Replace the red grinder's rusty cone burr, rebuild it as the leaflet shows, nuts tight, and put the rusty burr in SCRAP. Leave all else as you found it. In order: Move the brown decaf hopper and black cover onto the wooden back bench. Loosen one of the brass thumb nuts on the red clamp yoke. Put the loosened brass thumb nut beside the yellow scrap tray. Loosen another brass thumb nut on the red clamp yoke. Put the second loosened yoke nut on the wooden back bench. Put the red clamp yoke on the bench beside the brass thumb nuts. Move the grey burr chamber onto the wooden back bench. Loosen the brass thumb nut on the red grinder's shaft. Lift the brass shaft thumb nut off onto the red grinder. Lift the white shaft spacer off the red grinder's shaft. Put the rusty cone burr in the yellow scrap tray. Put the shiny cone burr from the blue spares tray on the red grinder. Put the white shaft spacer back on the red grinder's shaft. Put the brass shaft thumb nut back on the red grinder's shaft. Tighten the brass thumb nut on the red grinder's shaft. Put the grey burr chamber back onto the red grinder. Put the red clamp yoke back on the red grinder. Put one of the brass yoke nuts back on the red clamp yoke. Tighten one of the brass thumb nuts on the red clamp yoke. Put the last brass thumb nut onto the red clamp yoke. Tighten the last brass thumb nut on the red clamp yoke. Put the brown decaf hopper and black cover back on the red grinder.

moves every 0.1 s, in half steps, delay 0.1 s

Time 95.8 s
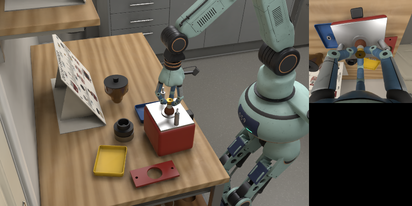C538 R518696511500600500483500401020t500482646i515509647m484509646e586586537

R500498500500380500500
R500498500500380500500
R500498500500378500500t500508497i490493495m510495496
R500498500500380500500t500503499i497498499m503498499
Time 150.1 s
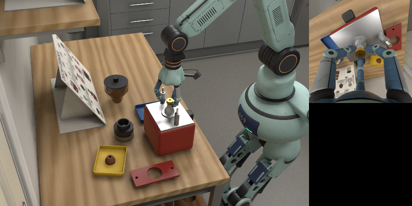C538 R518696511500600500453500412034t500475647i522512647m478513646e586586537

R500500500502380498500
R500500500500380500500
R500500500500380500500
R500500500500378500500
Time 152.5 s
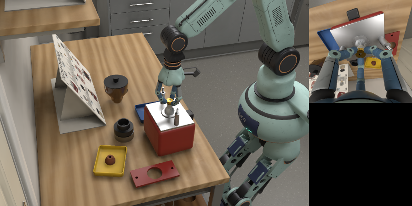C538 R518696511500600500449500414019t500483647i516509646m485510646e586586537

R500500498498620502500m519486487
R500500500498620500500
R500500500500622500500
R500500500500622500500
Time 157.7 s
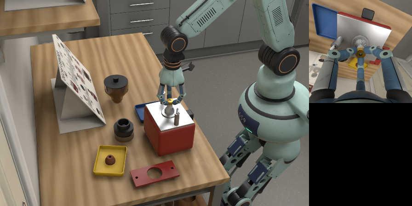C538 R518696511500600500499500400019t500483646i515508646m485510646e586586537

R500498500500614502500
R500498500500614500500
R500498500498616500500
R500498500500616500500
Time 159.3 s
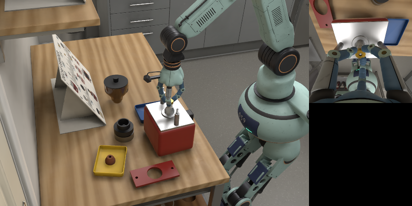C538 R518696511500600500527500596020t500483646i517501645m489516645e586586537

R504498500500506500500i475504489m511473487
hold
Rt500513494i483498492m513483490
Rt500504498i494499498m504494497
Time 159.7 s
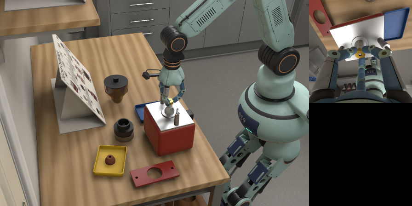C538 R518696511500600500537500593019t500482646i515504645m486513646e586586537

R504498498t500499500i502499500m500501500
Rt500497500i503500500m498502500
Rt500495500i504502500m496503500
Rt500493500i506507500m492501500
Ri506508500m494499500
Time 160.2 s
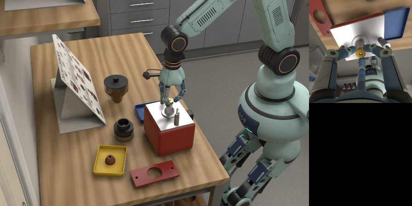C538 R518696511500600500537500593027t500478646i520505646m484515646e586586537

Rt500497500i503507500
Ri500504500
Rm499499501
hold
hold
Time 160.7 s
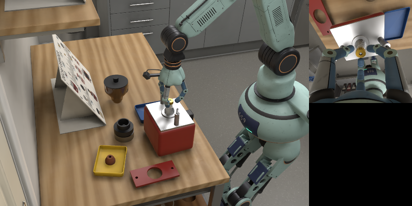C538 R518696511500600500537500593036t500474647i523513646m478514646e586586537

R500486500
R500472502t500494500i505503501m494503500
R494468502500498500500t500482500i516509501m484509500
R484472504500492500500t500472500i524514500m475514499
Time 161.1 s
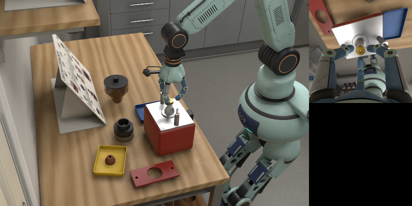C538 R518692511500600500537500593041t500471647i525514646m475514647e587585538

R464484506500484500500
R444496508500474500500m487507499
R428510511500466500500
R420526513500460500500
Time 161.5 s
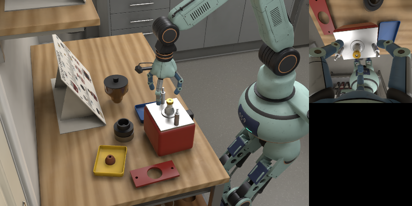C538 R509689513500600500523500597091t500446647i546527646m453527646e584587538

R418540511502456500500
R420550507502456500500
R424556507500456502500
R426560507500456502500
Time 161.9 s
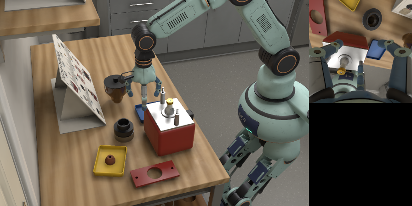C538 R491698514501600500491500600093t500445647i547527646m453527646e568597535

R430564507500456502500
R436566506500456502500
R452566506500460502500
R466564504500466502500
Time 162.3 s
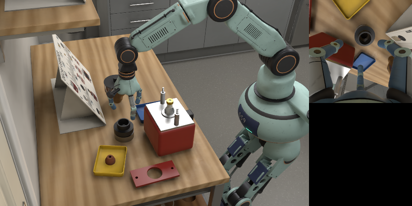C538 R477712516501600500459500591093t500445647i547527646m453527646e554610534

R482552502498476502500
R492538500498486500500
R498520500500494500500
hold
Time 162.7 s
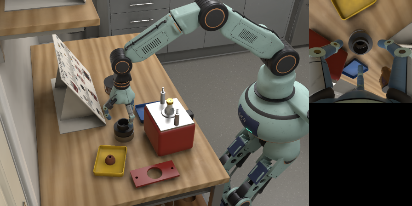C538 R473722516501600500445501583093t500445647i547527646m453527646e548619533

hold
hold
R500526500
R500556498
R500576498
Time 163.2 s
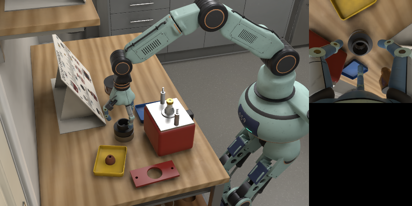C538 R473724516500600500445500583093t500445647i547527646m453527646e547620533

R500580500
R500564500
R500542500
R500518500
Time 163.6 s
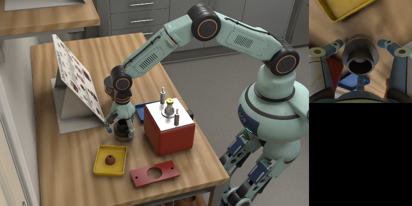C538 R473740516501600500445500583093t500445647i547527646m453527646e543628532

R500506500
hold
Rt500512500i489494500m511494500
hold
Rt500512500i489494500m511494500
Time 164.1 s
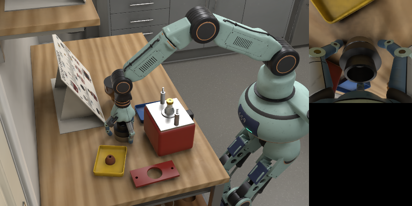C538 R473743516500600500445500583090t500447647i546526646m454526646e542630532

Rt500501500i499499500m501499500
Rt500510498i488493498m512493498
Rt500520495i476486493m523486493
Rt500525494i471483490m529483490
hold
Rt500524494
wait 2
R500480500500496500500
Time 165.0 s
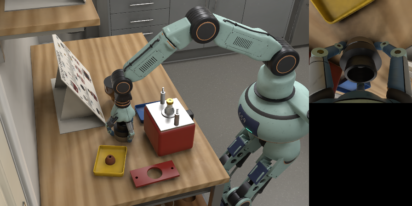C538 R473743516500600500445500583073t500454646i537522646m462522646e542630532

R502458500500492500500
R504434496500480500500
R510416494500466500500
R522396488500450500500
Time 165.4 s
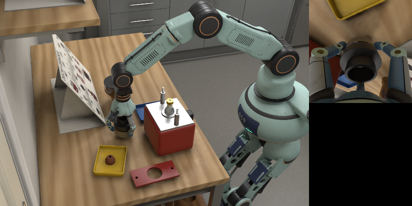C538 R474733516500600500436500577073t500454646i537522646m462522646e544625532

R534380484500438500500
R546376486500432500500
R558378488500430498500
R576388491502430498500
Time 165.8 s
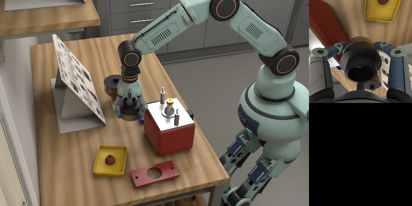C538 R482709513499600500408500540073t500454646i537522646m462522646e556609533

R592398493502430498500i473483490m527482490
R606416497500430498500
R612432497500432498500
R602456497500444498500
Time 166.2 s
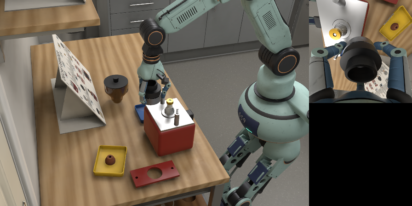C538 R502689512499600500401499488073t500454646i538522646m462522646e575592536

R584478497500460498500
R554504498500478498500
R524522498
R506518498
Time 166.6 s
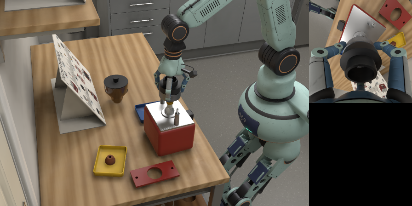C538 R518687511499600500407499464073t500454646i538522646m462522646e590584539

hold
hold
hold
Rm526481490
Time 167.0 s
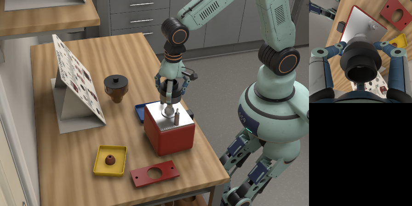C538 R518689511500600500407500464073t500454646i538522646m462522646e589584539

R500498500
R498506500
R498514500
R500516500
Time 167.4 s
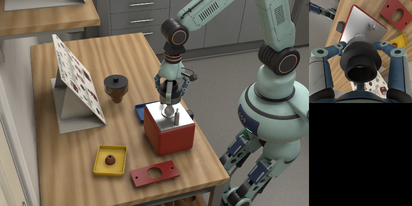C538 R518690511500600500407499464073t500454646i537522646m462522646e589585538

R500518500
R500524500
R502530500
R502532500
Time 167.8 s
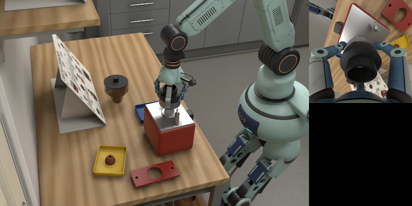C538 R518696511500600500407500464073t500454646i537522646m462522646e586586537

R500532500
R500532500
R500530500
R502524500
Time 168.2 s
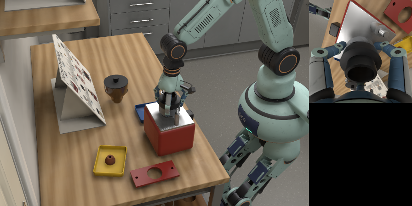C538 R518704511500600500407500464073t500454646i537522646m462522646e583588536

R500518500500500500500
hold
hold
hold
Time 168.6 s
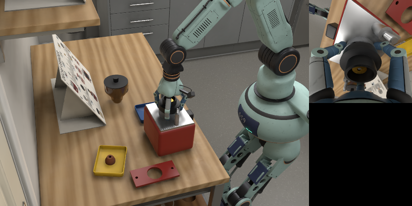C538 R518708511500600500407500464073t500454646i537522646m462522646e580589535

hold
R502500500t500512498i486491497m514490497
R502498500t500501500i500500501m500500501
Rt500498500i502501500m498501500
Rt500496500i503502500m497502500
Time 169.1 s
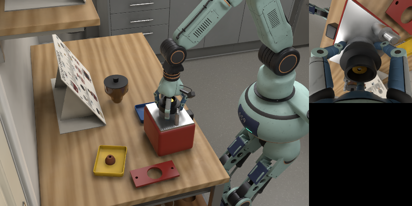C538 R518708511500600500407500464075t500453647i538523647m461522647e580589535

Rt500491500i509505500m492505500
Rt500491500i509505500m491505500
Rt500495500i507503500m494504500
hold
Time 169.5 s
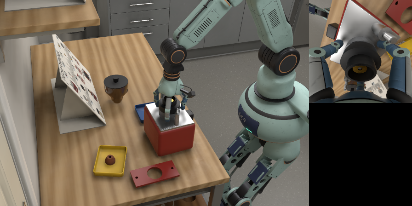C538 R518707511500600500407500464093t500444647i546527647m453527647e580589535

R500498500t500501500i500499500
R500486500t500505500i494497500m505497500
R500472502t500504500i497499500m503498500
R502466502t500505500i495497500m505497500
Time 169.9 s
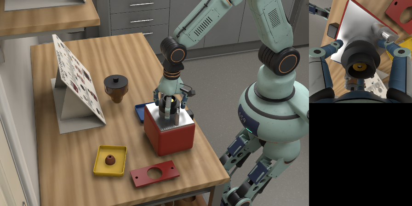C538 R518705511500600500407500464090t500446647i545526647m454527647e581589535

R502468500t500501500i501500500m500499500
R502480500m499500500
Rt500499500m499501500
Ri501501500
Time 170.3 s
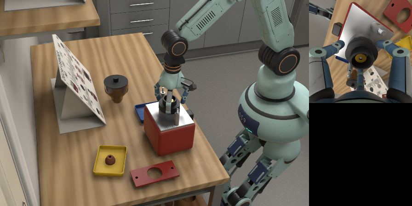C538 R518700511500600500407500464087t500449647i545525647m455525647e584587537

Rt500505500i496498500m504498500
hold
Rt500505500
Rt500505500i496498500m504497500
Rt500505500i496498500m504497500
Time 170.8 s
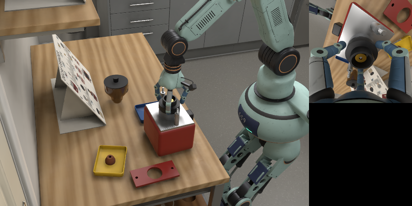C538 R518700511500600500407500464080t500453647i542524647m458524647e584587537

Rt500501500i499499500m501499500
Rt500503499i494497499m506497499
Rt500508499i488493498m512494498
Rt500511498i485491497m515491497
hold
Ri486492497m514492497
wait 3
Rt500508498i489495498m511494498
Rt500503500i496498500m504498500
Rt500499500i501501500m499501500
Rt500497500i503501500m497502500
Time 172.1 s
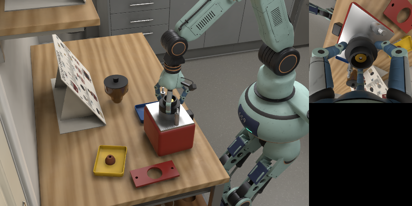C538 R518700511500600500407500464076t500455647i541523647m459523647e584587537

Rt500495500i504502500m496502500
Rt500490500i508505500m493504500
Rt500492500i505503500m495503500
Rt500495500m497502500
hold
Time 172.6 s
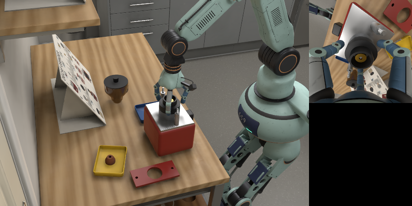C538 R518700511500600500407500464091t500447647i547527647m454526647e584587537

hold
R502480500
R500462498t500494500i505503500m495503500
R496460482
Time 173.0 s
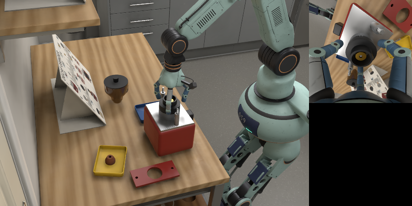C538 R518697511500600500407500464093t500446647i547527647m453527647e585586537

R494470462i504503500
R491484430
R491500402
R497520388
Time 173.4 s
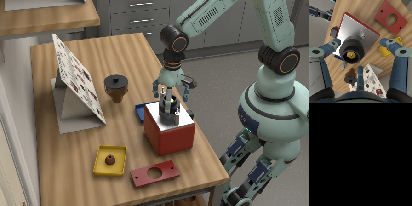C538 R517692500500600500407500464103t500440647i552530647m448530647e586586535

R501536388500502500500
R501554396
R501570408
R497588428
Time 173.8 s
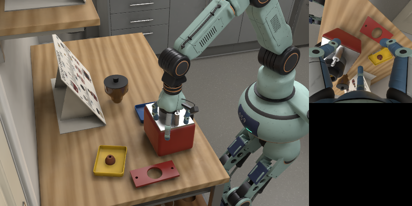C538 R517701477500600501406501465104t500440647i552530647m448530647e578594524

R496598450
R494608470
R494608484
R496586496498502500500
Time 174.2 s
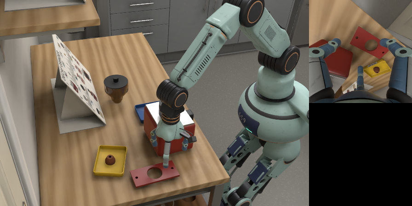C538 R516722467501600501406501465104t500440647i552530647m448530647e570605512

R498560502
R500532502498500502500
hold
R500500500
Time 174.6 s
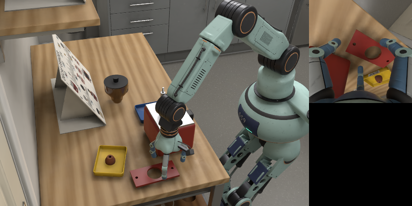C538 R516733467500600500406500465104t500440647i552530647m448530647e565612509

hold
R500504500
R500520500
R500538500
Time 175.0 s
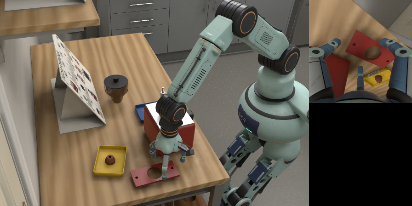C538 R516734467500600500406500465104t500440647i552530647m448530647e565612509

R500540500
R500530500
R500516500
hold
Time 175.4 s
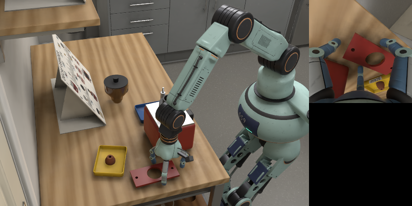C538 R516741467500600500406500465104t500440647i552530647m448530647e562616507

hold
Rt500509500i495497500m505497500
Rt500515500i490494500m510494500
Ri490494500m510494500
Rt500507500i490494500m510494500
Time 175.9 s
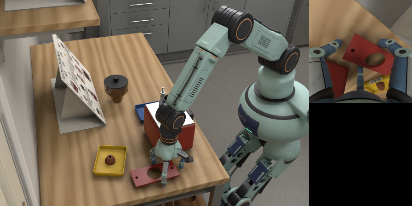C538 R516741467500600500406500465093t500447647i548528647m452527647e562617507

Rt500502500i501501500m500501500
Rt500511500m500501500
Ri501502500
Rt500511500
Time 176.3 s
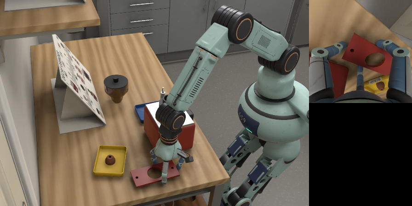C538 R516741467500600500406500465083t500456647i546526647m455525647e562617507

Rt500500499i492495499m509495499
Rt500502498i484491498m517491497
Rt500506497i479489496m522488495
Rt500509497i482492497m517492497
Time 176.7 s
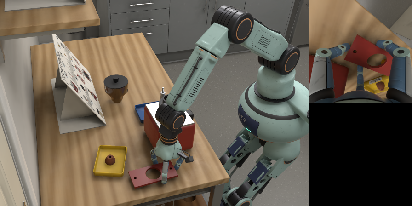C538 R516741467500600500406500465076t500462646i545524646m457523646e562617507

Rm517494498
hold
hold
R500484500
R500464500
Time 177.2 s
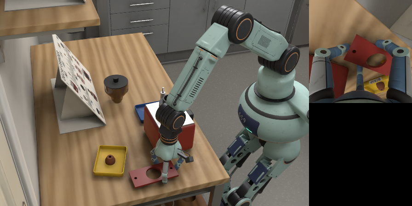C538 R516741467500600500406500465074t500463645i544523646m457522646e562617507

R500448502
R498434504
R492412508
R488392512500504500500
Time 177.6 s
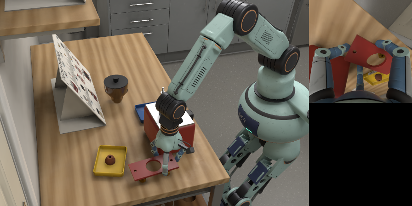C538 R516729467500600500406500465074t500464645i544523646m457523647e565611509

R490386518500514500500
R494392524500530500500
R496402530500560500500t500507499i482494498m518493497
R502410538500584500500
